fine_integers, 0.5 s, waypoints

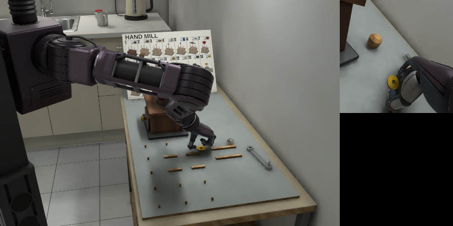R 450 -292 15, -1 0 -100, 91 -42 -1, 26, tips 13 13 90, 13 66 91, 5 36 62, -8 34 56, -18 33 50. Base. Camera -318 -889 656, 63 62 -46, 70 -72 0
45031,-29163,1475,-26446,-16886,60,2613,1297,1250,9035,1311,6620,9138,466,3627,6221,-830,3371,5576,-1808,3254,5046,0,0,0

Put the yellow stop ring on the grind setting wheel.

45079,-29224,347,-26458,-16884,58,2594,1290,1243,9028,1296,6632,9139,464,3628,6231,-839,3357,5547,-1746,3257,5033,4,-2,0
